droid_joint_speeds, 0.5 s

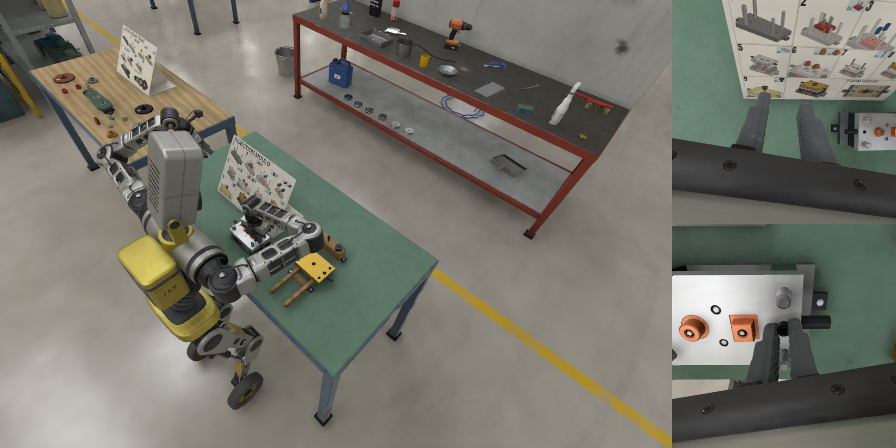R joints 94 16 -101 114 -90 79 86, 323 0 943, 0 0 -100, 20 -98 0, 11. L joints 100 87 -65 120 -83 92 23, 389 358 1170, 49 -10 -87, -21 -98 0, 28. Torso joints 435. Base. Camera -159 -758 2108, 51 39 -77, 67 -74 7

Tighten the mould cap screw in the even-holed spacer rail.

[-0.02, 0.01, 0.01, 0.00, -0.01, 0.00, 0.91, 1.00, 0.00, 0.00, 0.00, 0.00, 0.00, 0.00, 0.00, 0.75, 0.000, 0.000, 0.000, 0.000]
